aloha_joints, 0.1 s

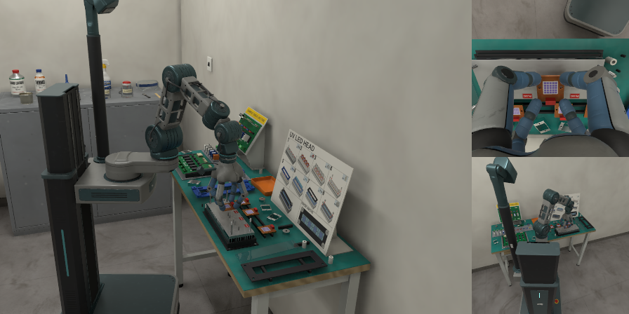R joints -2 47 15 112 0 53 -109, 474 -247 88, 0 0 -100, 44 90 0, 49, tips 0 -33 156, 33 0 157, 0 35 156, -35 0 156. Torso joints 536. Base. Camera 448 -1642 792, 4 93 -36, 100 -3 3
[-0.031, 0.825, 0.255, 1.959, 0.000, 0.922, -1.906, 0.31, 0.000, -0.033, 0.156, 0.033, 0.000, 0.157, 0.000, 0.035, 0.156, -0.035, 0.000, 0.156, 0.536, 0.000, 0.000, 0.000]

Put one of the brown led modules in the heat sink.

[-0.035, 0.823, 0.288, 1.976, -0.001, 0.871, -1.900, 0.22, 0.000, -0.021, 0.152, 0.014, 0.000, 0.149, 0.000, 0.016, 0.149, -0.016, 0.000, 0.149, 0.536, 0.000, 0.000, 0.000]
